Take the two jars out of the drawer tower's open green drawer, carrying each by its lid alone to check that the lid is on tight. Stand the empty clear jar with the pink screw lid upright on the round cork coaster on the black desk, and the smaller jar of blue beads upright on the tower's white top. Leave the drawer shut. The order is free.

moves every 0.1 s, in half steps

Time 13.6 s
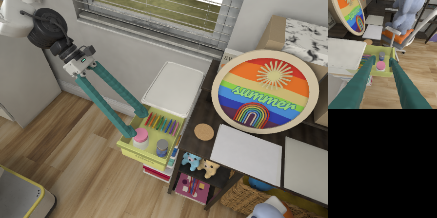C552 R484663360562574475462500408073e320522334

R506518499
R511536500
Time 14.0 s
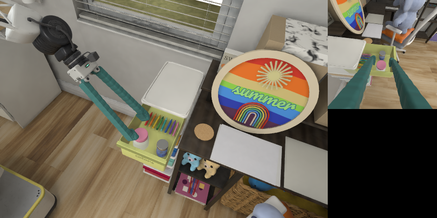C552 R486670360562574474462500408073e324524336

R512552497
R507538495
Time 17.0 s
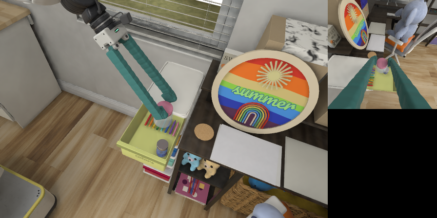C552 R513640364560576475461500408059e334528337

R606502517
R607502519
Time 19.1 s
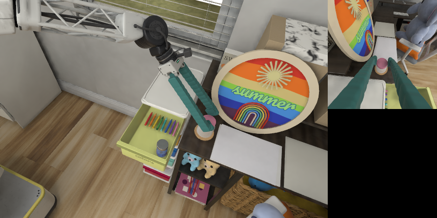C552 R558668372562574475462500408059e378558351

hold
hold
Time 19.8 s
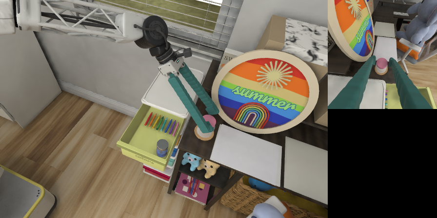C552 R558668372562574475462500408073e377558351

R486468504
R469450503
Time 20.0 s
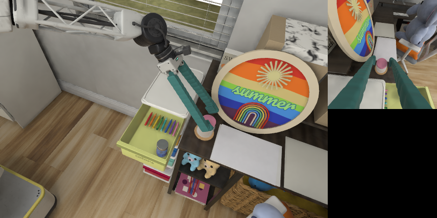C552 R557665372562574475462500408073e376557351

R450444496
R428458479499500498500
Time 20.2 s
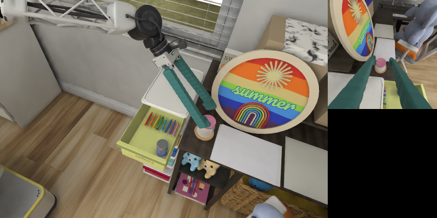C552 R552659372562574475462500407073e371552350

R410482465
R403494458499502498500
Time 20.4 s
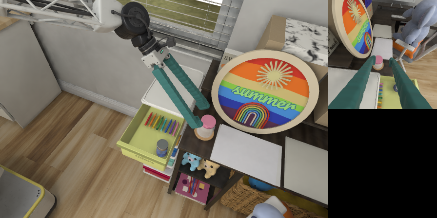C552 R542657369564573475462501407073e362545347

R401502454
R403510453499502503500
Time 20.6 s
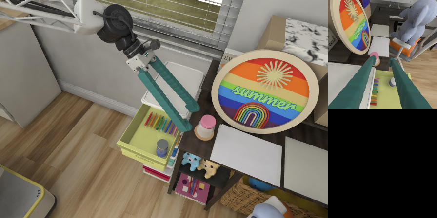C552 R532658364565572474462501407073e352538343

R406510454499502503500
R412518460499502503500
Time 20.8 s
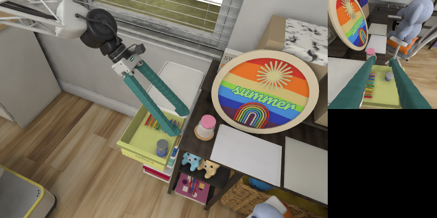C552 R522659360566571474462501407073e344533339

R421524465499502503500
R438528473499502503500
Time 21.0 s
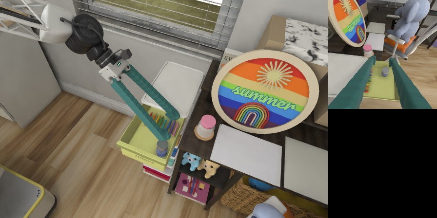C552 R513661356566570474463501407073e338529337

R454528479
R468522486499502503500
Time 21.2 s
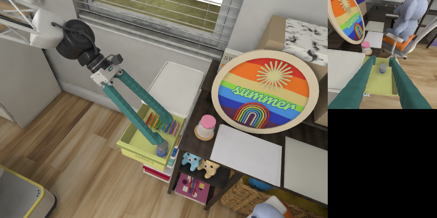C552 R508664354566570474462501407073e335528336

R479516492
R491508495
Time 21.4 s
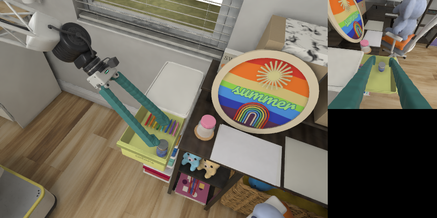C552 R505666353566570474462501407073e334527335

hold
R500500500
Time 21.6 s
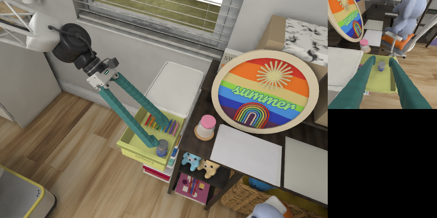C552 R505666353566571473462501408073e334527335

hold
R502504499498500501493
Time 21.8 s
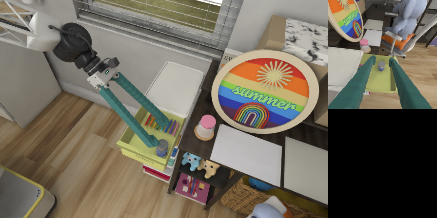C552 R505666353565571473462500408073e334528336

R507512497
R515524494
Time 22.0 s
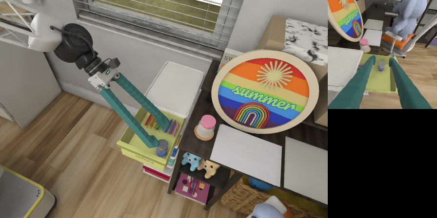C552 R506667353565571473462500408073e335528336

R520540491
R522552490
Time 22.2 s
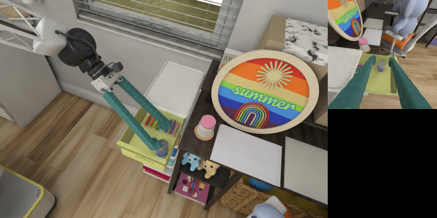C552 R508671352565571473462499408068e338530337

R516552491500500500500
R511546495
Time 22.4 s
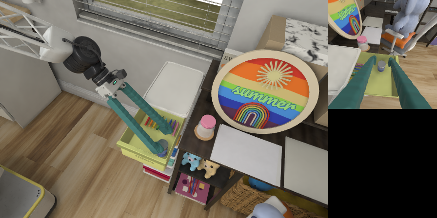C552 R510677351565571473462499408066e342532338

R505532498
R504522498
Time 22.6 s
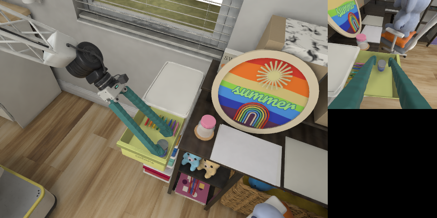C552 R511681350565571473462499408066e345533338

R502508499
hold
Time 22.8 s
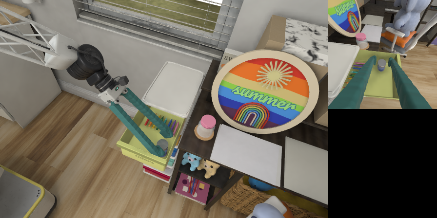C552 R511683350565571473462499408066e345533339

hold
R500500500500500500469
hold
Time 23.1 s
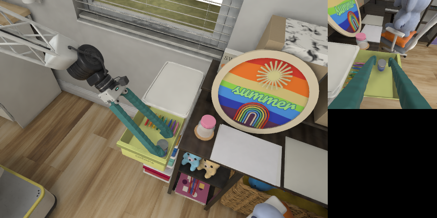C552 R511683350565571473462499408066e345533339

hold
hold
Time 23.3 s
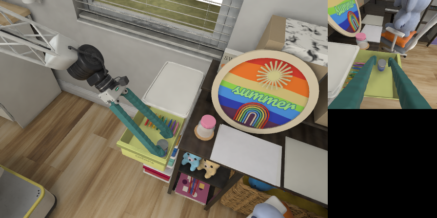C552 R511683350565571473462499408061e346533339

hold
hold
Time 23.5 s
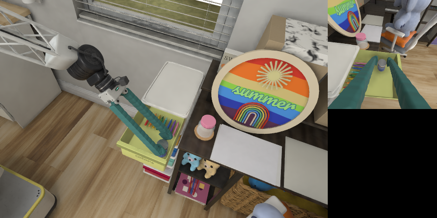C552 R511683350565571473462499408048e346533339

hold
hold
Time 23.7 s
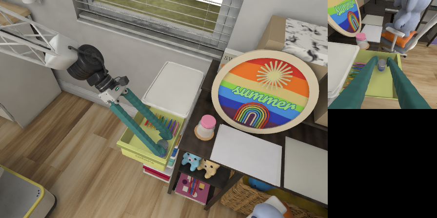C552 R511683350565571473462499408047e346533339

hold
R500490500
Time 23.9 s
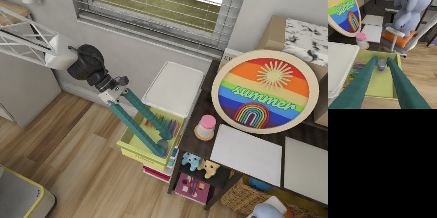C552 R511683350565571473462499408047e346533339

R500476500
R497454499
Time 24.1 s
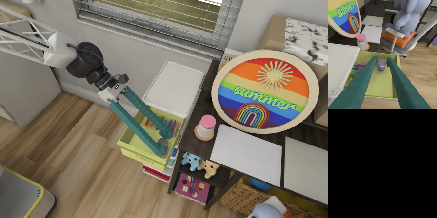C552 R511679350565571473462499408047e344533338

R499436498
R500418500
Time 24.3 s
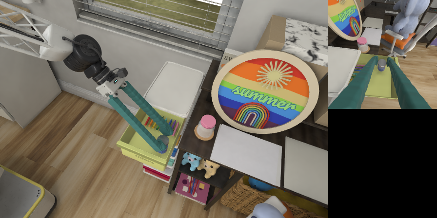C552 R511672350565571473462499408047e341531337

R501404502
R500398511
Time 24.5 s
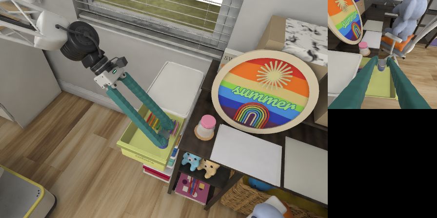C552 R511661351565571473462499408047e337529335

R503400523501500497500
R508412542
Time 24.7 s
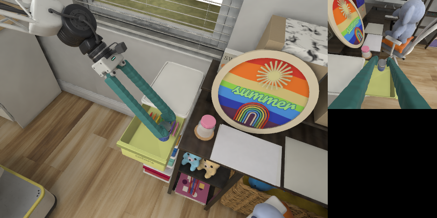C552 R511651354565571473462500408047e334527334

R510428563
R514448581
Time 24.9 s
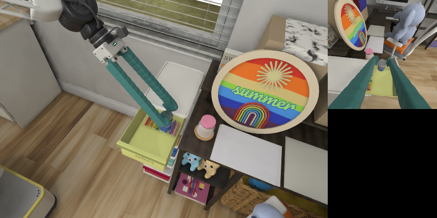C552 R512644361565571473461500408047e333528336

R514468592
R517486598
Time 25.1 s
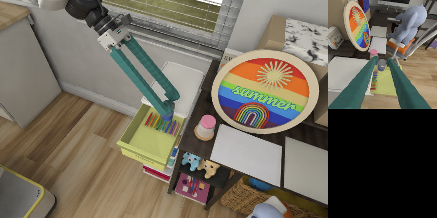C552 R514641372564571472461499408047e336530341

R517496599
R516502600
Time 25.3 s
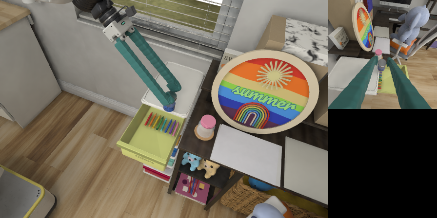C552 R516641382564571472461499408047e339533347

R516504600
R515502598
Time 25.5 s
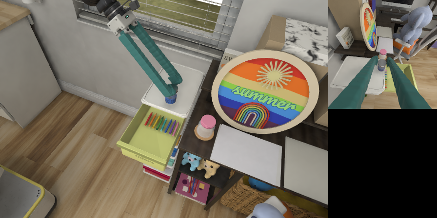C552 R518641393565571472461499408047e343536353

R515504594
R513508579
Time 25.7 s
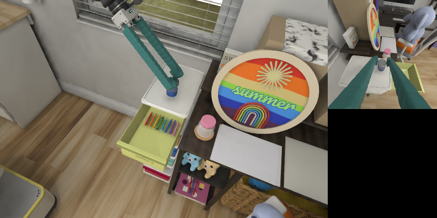C552 R519642403565571472461499408047e346540360

R512520562
R508526538
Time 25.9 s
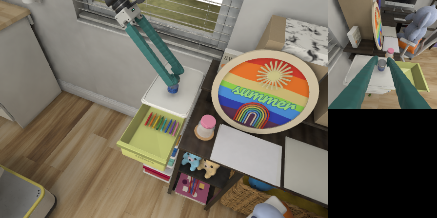C552 R521645409565571472461500408047e349543364

R503528521
R500524509
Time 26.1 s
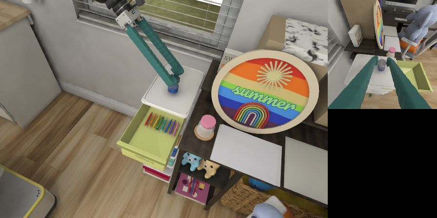C552 R521648411565570473461500408047e350544366

R501520502
R500510500
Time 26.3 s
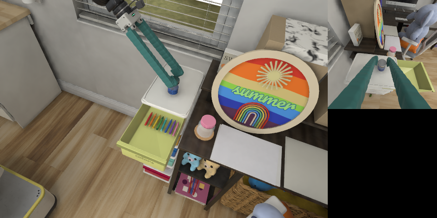C552 R521649411566570473462500408047e350544366

hold
hold
R499500498500500500519
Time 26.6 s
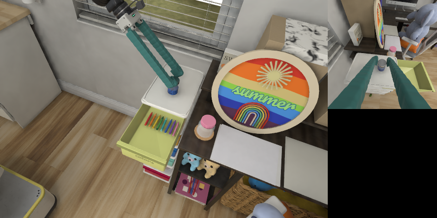C552 R521650411565571473462500408047e350545366

hold
hold
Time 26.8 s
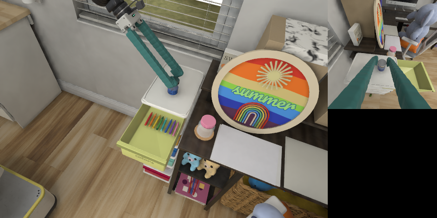C552 R521650411565571473462500408047e350544366

hold
hold
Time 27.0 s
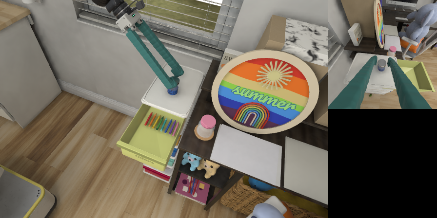C552 R521650411565571473462500408062e350544366

hold
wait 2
R498496501
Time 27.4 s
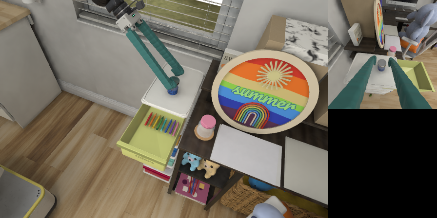C552 R521650411565571473462500408066e350544366

R493484503
R485472500
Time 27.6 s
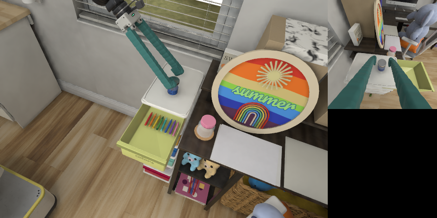C552 R520649411565571473462500408066e350544366

R471460489
R462460469
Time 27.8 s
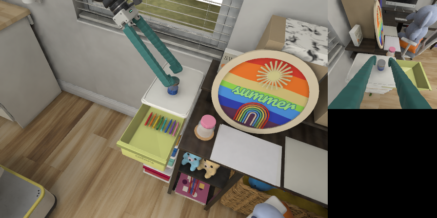C552 R517645410566571473462500408066e347542364

R460478439501500502500
R464504413502500504500
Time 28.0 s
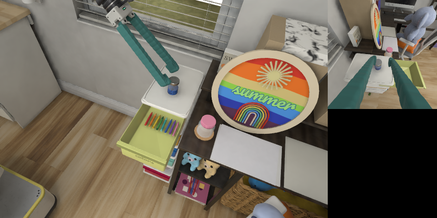C552 R513642405566570473462500408066e342538360

R466516402
R464516402502500504500
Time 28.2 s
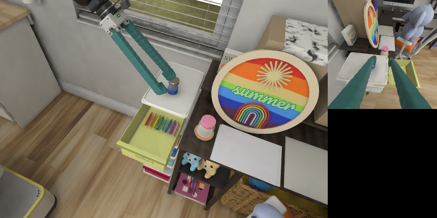C552 R509644394566571474462501407066e337533353

R466520402
R466518402500502504500
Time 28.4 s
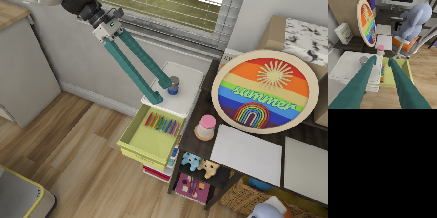C552 R505646384566571475463501407066e333529346

R466520403501502506500
R466518402
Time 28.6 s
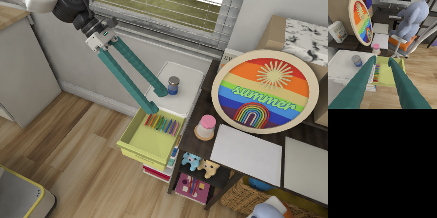C552 R502648374565572475463501407066e329526341

R466520402
R466518402500502504500
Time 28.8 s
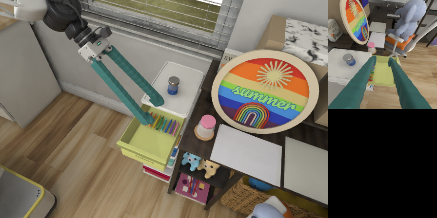C552 R498650363564572475463501407066e324524335

R467518401
R466518403500502504500
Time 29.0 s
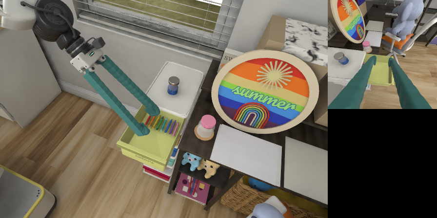C552 R494652352564573476463502407066e320522330

R466520403
R466520402498502505500
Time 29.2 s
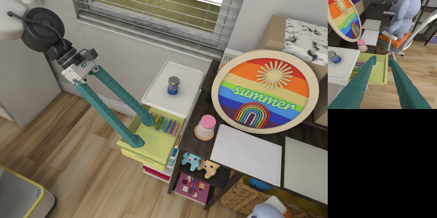C552 R491655342563574476463502407066e317520325

R466520402
R467526405500502504500
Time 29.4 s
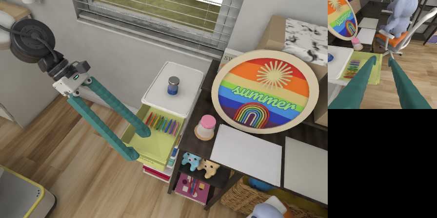C552 R487657332562574476463501407066e313518321

R471542414
R475560428500502504500
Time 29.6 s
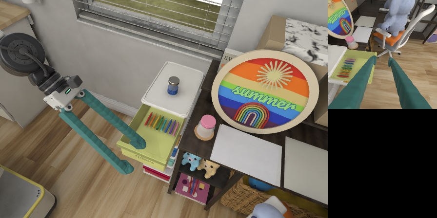C552 R484661322562575477463502407066e311518318

R484574454
R493578479
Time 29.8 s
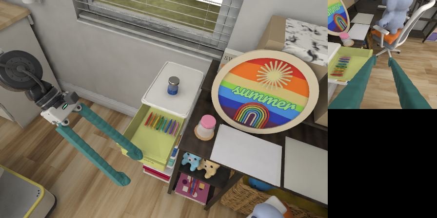C552 R482668317561576477463502407066e313518316

R499572498497502503500
R502556504
